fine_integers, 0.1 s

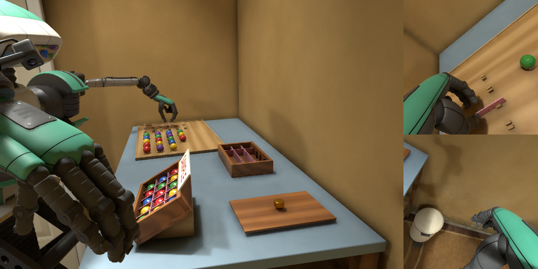R 519 -377 216, 0 0 -100, 100 0 0, 96, tips 15 -12 123, 21 106 124, 4 106 125, -13 107 122, -28 104 102. L 241 764 57, 1 0 -100, -92 -39 -1, 17, tips 15 -31 124, 24 -63 126, 6 -63 125, -10 -40 67, -21 -39 60. Base. Camera 700 -593 377, -20 94 -28, 98 19 -5
51927,-37698,21614,-22217,-22210,5,9600,1496,-1205,12306,2111,10568,12423,395,10635,12531,-1254,10672,12161,-2815,10438,10221,24094,76381,5719,-26109,17351,-160,1667,1505,-3123,12380,2367,-6268,12553,593,-6313,12510,-999,-4003,6653,-2119,-3887,5979,0,0,0

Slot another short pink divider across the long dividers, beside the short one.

51953,-37684,21599,-22218,-22219,9,9600,1492,-1200,12307,2113,10562,12425,393,10631,12533,-1256,10666,12164,-2815,10434,10224,24104,76284,3885,-26033,17474,-173,1677,1515,-3109,12383,2366,-6274,12552,673,-6300,12589,-1004,-4065,6634,-2089,-3879,5986,0,-1,0
